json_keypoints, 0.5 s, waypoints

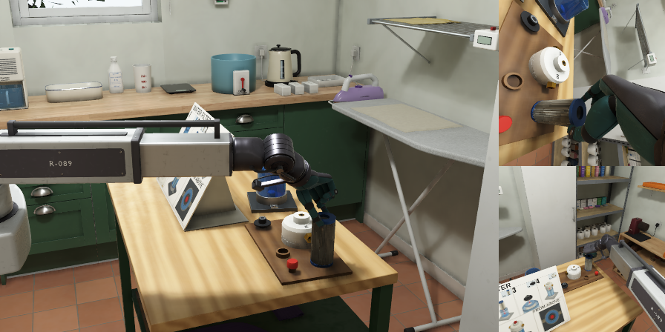R 783 -226 134, 33 -34 -88, 71 70 0, 30, tips 15 13 122, 16 79 123, 6 36 85, -9 31 77, -18 32 69. Base. Camera 113 -1201 690, 41 84 -34, 90 -44 0
{"arm": {"points": [743.1, -186.1, 240.2, 765.1, -243.9, 134.3, 800.7, -208.9, 134.4], "thumb": [15.2, 12.6, 122.2], "index": [15.6, 79.3, 123.1], "middle": [6.1, 35.7, 85.2], "ring": [-8.9, 31.0, 76.8], "little": [-18.0, 31.8, 68.7]}, "base": [0.0, 0.0, 0.000]}

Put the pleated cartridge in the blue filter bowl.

{"arm": {"points": [742.5, -185.8, 269.9, 771.6, -236.9, 164.1, 794.5, -213.6, 164.2], "thumb": [16.3, 26.7, 120.1], "index": [16.8, 64.5, 122.3], "middle": [7.2, 32.7, 77.4], "ring": [-8.7, 29.0, 69.7], "little": [-15.7, 29.9, 60.4]}, "base": [0.1, 0.2, 0.000]}
